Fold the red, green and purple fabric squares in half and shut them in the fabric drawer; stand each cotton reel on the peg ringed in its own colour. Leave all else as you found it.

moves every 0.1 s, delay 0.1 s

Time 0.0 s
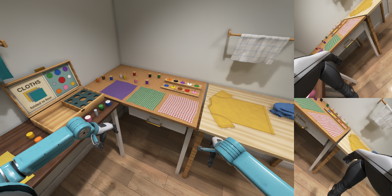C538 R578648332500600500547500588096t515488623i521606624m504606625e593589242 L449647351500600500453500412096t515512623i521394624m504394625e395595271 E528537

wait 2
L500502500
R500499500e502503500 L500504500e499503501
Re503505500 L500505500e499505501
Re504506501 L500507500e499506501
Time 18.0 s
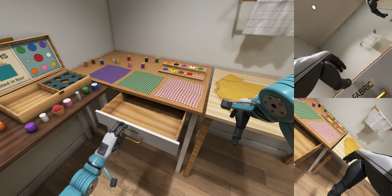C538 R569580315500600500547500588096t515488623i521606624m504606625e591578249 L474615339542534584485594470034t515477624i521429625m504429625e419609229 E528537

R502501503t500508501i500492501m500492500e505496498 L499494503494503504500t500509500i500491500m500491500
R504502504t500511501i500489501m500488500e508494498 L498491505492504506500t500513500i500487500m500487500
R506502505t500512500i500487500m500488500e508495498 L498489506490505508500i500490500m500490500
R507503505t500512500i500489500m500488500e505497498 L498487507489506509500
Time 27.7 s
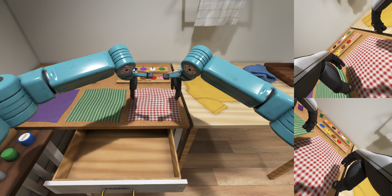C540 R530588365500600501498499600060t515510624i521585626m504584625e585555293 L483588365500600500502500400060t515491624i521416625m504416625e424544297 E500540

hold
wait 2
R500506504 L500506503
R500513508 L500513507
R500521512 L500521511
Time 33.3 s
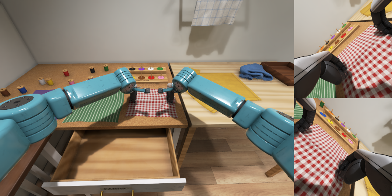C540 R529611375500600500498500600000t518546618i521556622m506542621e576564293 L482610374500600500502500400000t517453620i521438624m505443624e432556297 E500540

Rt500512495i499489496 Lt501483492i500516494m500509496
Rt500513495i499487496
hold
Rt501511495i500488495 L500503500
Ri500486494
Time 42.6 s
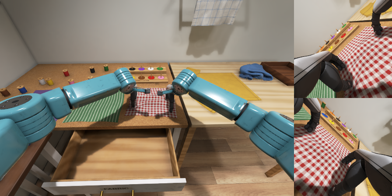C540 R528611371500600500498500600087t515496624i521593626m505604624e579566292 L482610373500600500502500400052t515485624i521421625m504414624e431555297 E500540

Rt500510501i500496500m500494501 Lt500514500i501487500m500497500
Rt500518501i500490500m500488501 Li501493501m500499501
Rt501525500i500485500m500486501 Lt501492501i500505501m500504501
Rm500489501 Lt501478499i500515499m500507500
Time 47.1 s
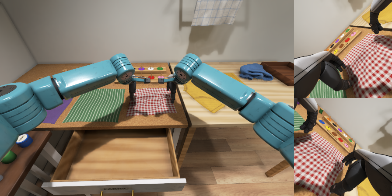C540 R529597371500600500498500600078t515501624i522594625m504594625e579560294 L482597371500600500502500400040t515481624i521425626m504426625e428549297 E500540

hold
R500500499t500504500i500495500m500497500 L500500499
R500501497499500500500t500509500i500490500m500491500 L499501496
R500502493t500513500i500486500m500488500 L499502492499500500500
R500503489498500500500t500512500i500487500m500488500e506500498 L499504486498500500500
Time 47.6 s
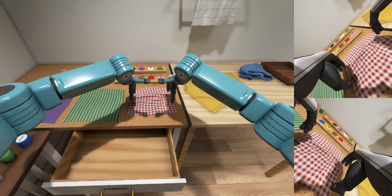C540 R529597370500600499498501600062t515508624i522584625m504586625e580560293 L482597369500600500502500400040t515481624i521425626m504426625e426549297 E500540

R501505486497500499500t500511500i500494500m500489500e508500498 L498505482497500500500
R501505485497500499500t500503500i500495500m500495500 L498505480497500500500
R500505484497500500500t500502500i500496500m500496500 L498505480497500500500
R500504484497500500500t500498500i499500500m499500500 L498504480497500500500
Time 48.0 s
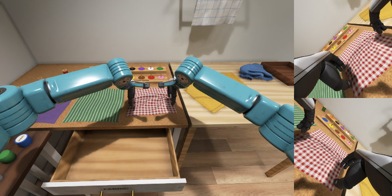C540 R529599363500600496498504600044t515517624i522576625m504576625e583561292 L481599361500600496502496400040t515481624i521425626m504426625e421550296 E500540

R501505484497500500500t500506500i499497500m500497500 L497505480497500500500
R500505485497500500500t500501500i500499500m500499500 L498505480497500500500
R501505486497500500500t500504500i500498500m500499500 L498505481497500500500
R501507487t499500500 L499506483497500500500e493500497
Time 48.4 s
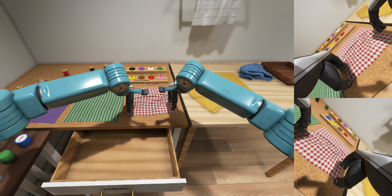C540 R529601356500600492498508600040t515519624i521574625m504574625e586563290 L480601352500600492502492400040t515481624i521425626m504426625e417552294 E500540

R500508490498500500500t499500500 L499508487497500500500
R500508494t500499500 L499509492
R500509497i500501500 L499509496
R500509499 L500508499
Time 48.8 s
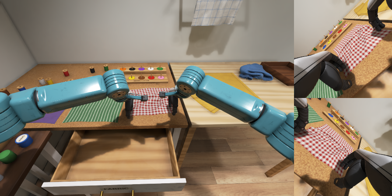C540 R529605353501599490498510599040t515519624i521574625m504574625e587565289 L480605348500599490502490401040t515481624i521425626m504426625e415553293 E500540

R500508500 L500508500
R500508500 L500509500
R500508500 L500509500
R500507500 L500507500
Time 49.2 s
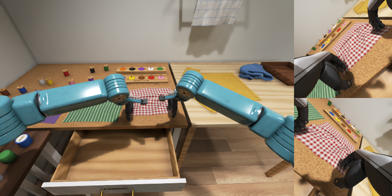C540 R529608353501599490498510599041t515519624i521575625m504574625e587567289 L480609348500599489502489401040t515481624i521425626m504426625e415555293 E500540

R500505500 L500504500
L500502500
R500501500
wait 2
R500501498 L500502498i499500500
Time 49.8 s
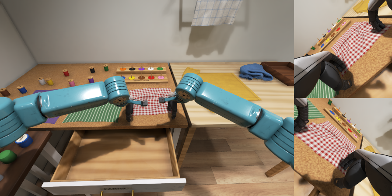C540 R529610353501600490498510599041t515519624i521575625m504574625e587567289 L480610348500599490502490401040t515481624i521426625m504426625e415555293 E500540

R500501496 L500502497
R500501494i500499500m501500500 L500501495
R500501493i500498501 L500501493
R500501491 L500502492
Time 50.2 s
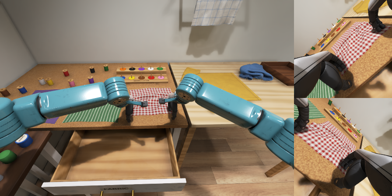C540 R529610351500600490498510600042t515519624i521576625m504575625e588568288 L480609347500600490502490401041t515481624i521424626m504426625e415556293 E500540

R500501491m500499500 L500502492i500502499
R500501491i501496500 L500502492i501503499
R501502491i501496499 L500501492
R501502491 L500501493i501503500
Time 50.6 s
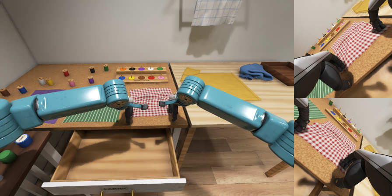C540 R529609348500600491498509600041t515519624i521575626m505574625e590568287 L480610344500600490502490401041t515481624i521425625m504425625e413556292 E500540

R500501491 L500501493
R500501491i499497499 L500501493i500500501
R500501492 L500501493i500499500
R500501492 L500501493m500502500
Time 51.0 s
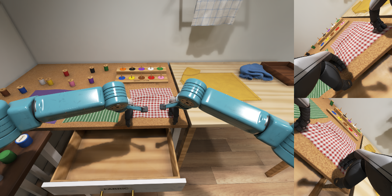C540 R529610344500600490498510600040t515519624i521573625m504574625e592569286 L480610341500600490502490401041t515481624i522426625m504425625e412556292 E500540

R500500492i500499500 L500501492i499501500m500501500
R500500491i500502501e505498499 L501501492e497497500
R500501492m499500500 L501501493
R500501494 L500502494i500504500
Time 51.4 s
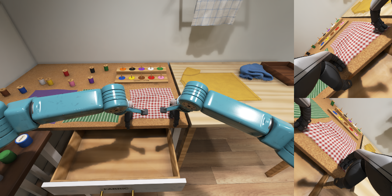C540 R529609341501600490498510600040t515519624i521573625m504574625e593569285 L480609338500600490502490400041t515481624i521423626m504426625e411555292 E500540

R500501495 L500502495
Li500505499
hold
Ri500498499m501500500 Li500505499
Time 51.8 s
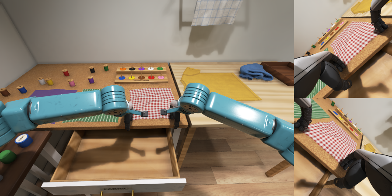C540 R529609339500600490498510600041t515519624i521576626m504574625e594569285 L480609337500600490502490401040t515481624i521425625m504426625e411556291 E500540

hold
Li500503500
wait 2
R500496500t500501500m500499500 L500497500t500499500m500501500
R500491500t500503500 L500492500t500498500i500502500
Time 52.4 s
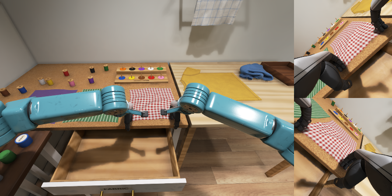C540 R529609339501599490498510599040t515519624i521574625m504574625e594569285 L480609336500599490502490401039t515481624i521427625m504426625e411555291 E500540

R500485501t501507499i500497500m500498500 L500485501t501493500i500503500m500502500
R500483504t500501500i500500501m499500500 L501482505t500499500i501500500m500501500
R500486516501500500500t500505499i500497500m500498500 L501486516501500500500i500499500
R500492527502499500500t500498500i500501500m500499500 L502492527503499500500i500498500m500499500
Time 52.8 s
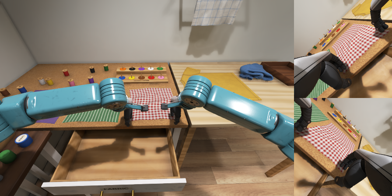C540 R529603342501600490498510600035t515523624i521573625m504573625e593566287 L480603339500600490502490401035t515478624i521429625m504428625e412553292 E500540

R500496533503499500500 L503496533504499500500
R501498535504499500500i500501500m500501500 L503498534504499500500
R500499536504499501500 L503499534504499500500e516496506
R500500535504499501500 L503499534504499500500
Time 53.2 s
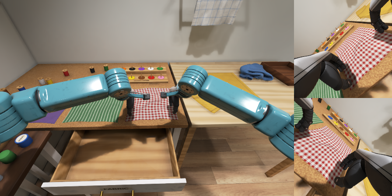C540 R529602357500600495496505600036t515522624i521573625m504573625e587564290 L482602354500600495504495400037t515479624i521427625m504427625e418552295 E500540

R501500535504499500500 L503500535504499500500
R501500534505499500500e484492508 L503501534504498500500
R500504529 L502505528
R500508522502499500500 L501508521
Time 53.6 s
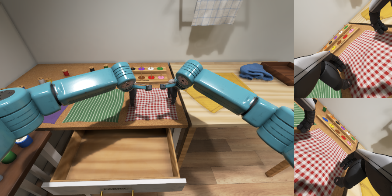C540 R530602371500600499495501600037t515521624i521573625m504573625e580562293 L483603368500600499506499400037t515479624i521427625m504427625e427552297 E500540

R500509515 L500509514
R500507510 L500507510
R500504505
hold
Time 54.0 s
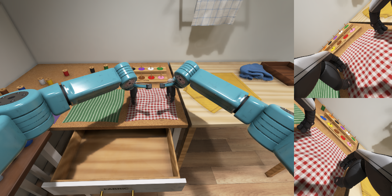C540 R529605376500600500494500600037t515521624i521573625m504573625e576562294 L483605372500600499506499400037t515479624i521427625m504427625e431553297 E500540

L500500500
hold
L500501500
R500502499 L500503501
R500505499501501500500 L500505502501501500500
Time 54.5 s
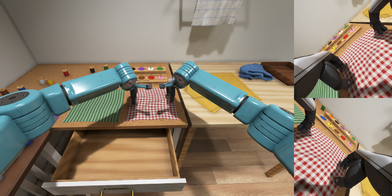C540 R529606376500600500494500600037t515521624i521573625m504573625e576562294 L483606373500600500506500400037t515479624i521427625m504427625e431553297 E500540

R500508499 L500507502
R500509499501501500500 L500509502501501500500
R500508499 L500508501501501500500
R500506499 L500507500
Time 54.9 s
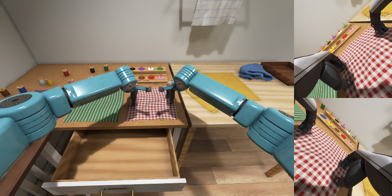C540 R530609375500600501496499600037t515521624i521573625m504573625e577564293 L483609373500600501504501400037t515479624i521427625m504427625e431555297 E500540

R500504500 L500504500
R500503500 L500503500
hold
hold
Rt500499501
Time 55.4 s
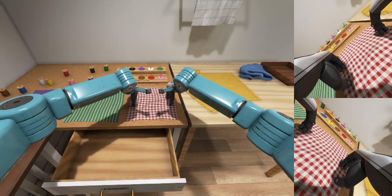C540 R530610375500600501496499600036t515522624i521573625m504573625e577565293 L483610374500600501504501400037t515479624i521427625m504427625e432556297 E500540

Rt500501500i500498500m500498500 Lt500498500i500502500m500503500
Rt500504500i500496500m500495500 Lt500495500i500504500m500505500
Rt500504500i500496500
Ri500496500m500495500 L500502501i500504500m500505500
Rt500504500i500496500m500495500 Lt500495500i500504500m500505500
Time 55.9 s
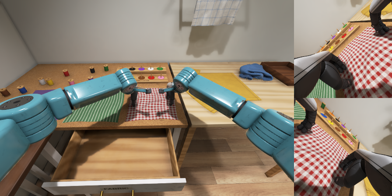C540 R530610375500600501496499600030t515523624i521569625m504568625e577565293 L483610374500600501504501400031t515478624i521431625m504432625e432556297 E500540

Rt500505500i500496500m500495500 Lt500499500i500504500m500505500
Ri500496500m500495500 Li500504500m500505500
Rt500506500i500496500m500495500 Li500504500m500505500
Rt500507499i500496500m500495500 Li500504500m500505500
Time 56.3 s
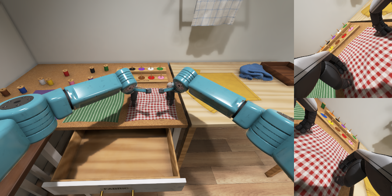C540 R530610375500600501496499600023t515525625i521564625m504562625e577565293 L483610374500600501504501400026t514478625i521436625m504438625e432556297 E500540

Rt500502499i500496500m500495500 Li500504500m500505500
Ri500495500m500495500 Li500504500m500505500
Ri500495500m500495500 Li500504500m500505500
Ri500495500m500495500 Li500505500m500505500
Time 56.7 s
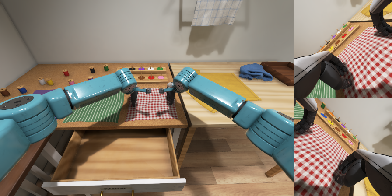C540 R530610375500600501496499600016t515526624i521558625m504556625e577565293 L483610374500600501504501400021t514479625i521441625m504444625e432556297 E500540

Ri500495500m500495500 Li500505500m500505500
Ri500495500m500495500 Li500505500m500505500
Ri500495500m500495500 Li500505500m500505500
Ri500494499m500494499 Li500505500m500505500
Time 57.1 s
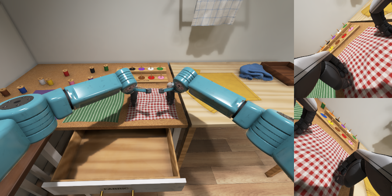C540 R530610375500600502496498600011t515526624i521553626m504551626e577565293 L483610374500600501504501400015t514479625i521447626m504450626e432556297 E500540

Ri500494499m500495499 Li500506499
Rt501507499m500497498 Lt501495499i500502499m500502499
Rt502519496i499490496m501495497 Lt502483497i499508497m500505497
Rt503530490i498484492m501491495 Lt503472492i498514493m501509495
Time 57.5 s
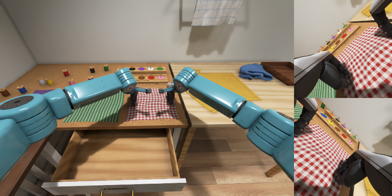C540 R530610375500600501496499600000t516532623i521546624m504546624e577565293 L483610374500600502504502400004t515472624i521455624m504453625e432556297 E500540

Rt503528489i498484491m501491495 Lt503468488i498517491m501511494
Ri498484491m500493496
Rt504523490i498483491 Lt504475490
Rt504523490m501494497 Lt504475490i497516491
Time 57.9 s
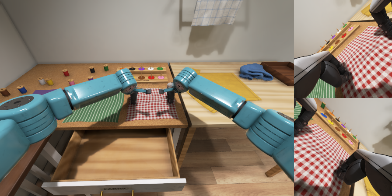C540 R530611375500600501496499600000t515538622i521545624m505542622e577565293 L483611374500600501504501400000t515463622i521456623m505460622e432556297 E500540

Ri498482490
Rt504524490 Lt504475489
hold
Rt504524489
R500498501 L500497500
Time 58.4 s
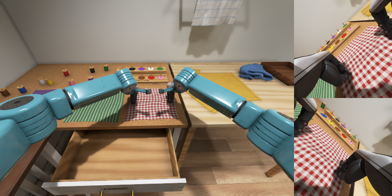C540 R530610375500600502496499600000t514539622i521546624m504542623e577565293 L483611374500600501504501400000t515462622i521456624m505459622e432556297 E500540

R500495502t504524489 L500495500
R500491502499500500500 L500492501499500500500
R500490502 L500490501
R500492503 L500491500
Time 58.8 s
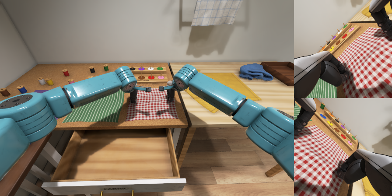C540 R530607376500600501496499600000t514539622i521546624m504542623e576563294 L483607374500600501504501400000t515462622i521455624m505459622e432554297 E500540

R500495502 L500495500499500500500t503476489i498513492m500500498
Rt503520491i499488493m500500498 L500498500t502484493i498508495m500498499
R500499500t502512495i499493496m500502499 Lt501492497i499504498m499496501
Rt501504498i501498499m500504501 Lt500501500i501500500m499495503
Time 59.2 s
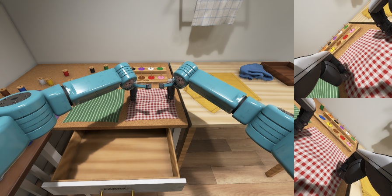C540 R529606376500600501496499600000t514540622i520547624m504545623e575562294 L483606374500600500504500400000t515460622i520452624m504455622e432554297 E500540

Rt500495501i502502501m500505502 Lt500506501i502498501m499494503
Rt500494501i501503501m499505502 Li501497501
Rt500486502i502513503m499511502 Lt500513502i502486503m500486503
Rt500473502i501529503m500526503 Lt500526502i501472503m500474502
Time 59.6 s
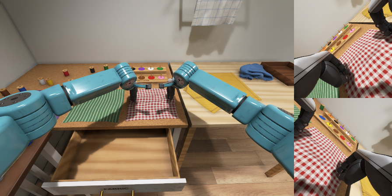C540 R529606376500600501496499600003t514534623i522552626m503551625e575562294 L483606374500600500504500400005t515467623i522447626m503448626e432554297 E500540

Rt500467501i501536501m500536501 Lt500532501i501460500m500465501
Ri499532498m501528500 Lt500525500i499469498m500474499
Ri498519497m501516499 Lm501484498
Rm501510498 Lm501490498
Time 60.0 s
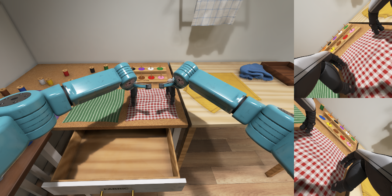C540 R530606376500600501496499600071t514502624i522591626m504586626e575562294 L483606374500600500504500400072t515498625i522409626m504414626e432554297 E500540

Ri499502499m500507499
Rt501500500m500504499 Lt501499500i499500500
Ri500499500 Lm500499500
hold
hold
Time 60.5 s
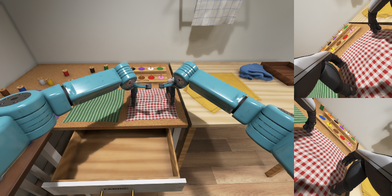C540 R530606376500600501496499600076t515501624i521592625m504592625e575562294 L483606374500600500504500400076t515499624i521408626m504407625e432554297 E500540

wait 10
R500502500 L500502501
R500505500 L500504501
R500508501 L500507501
R500509501 L500509500
R500508500 L500508500
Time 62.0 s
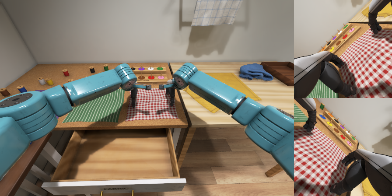C540 R530608377500600501496499600076t515501624i521592625m504592625e575563294 L483608374500600500504500400076t515499624i521408626m504407625e432555297 E500540

R500506500 L500506500
R500504500 L500504500
R500503500 L500503500
R500502500
